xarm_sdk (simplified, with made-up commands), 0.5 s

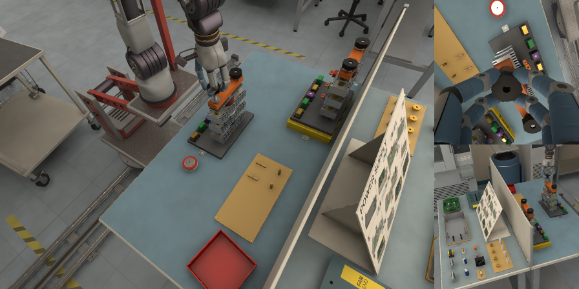R 714 -90 286, 0 0 -100, -90 43 0, 15, tips 19 -15 145, 18 16 145, -18 15 145, -18 -16 145. Camera 1057 -511 766, -37 44 -82, 83 56 -8
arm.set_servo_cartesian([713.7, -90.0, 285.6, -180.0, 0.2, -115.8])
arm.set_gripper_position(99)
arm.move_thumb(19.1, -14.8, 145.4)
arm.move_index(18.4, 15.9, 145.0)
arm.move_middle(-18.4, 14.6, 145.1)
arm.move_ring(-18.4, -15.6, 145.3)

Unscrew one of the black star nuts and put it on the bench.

arm.set_servo_cartesian([718.6, -105.3, 288.5, -180.0, 0.2, -138.1])
arm.set_gripper_position(0)
arm.move_thumb(18.0, -3.9, 141.4)
arm.move_index(19.4, -1.0, 138.2)
arm.move_middle(-17.4, -0.3, 139.1)
arm.move_ring(-17.4, 0.0, 138.8)
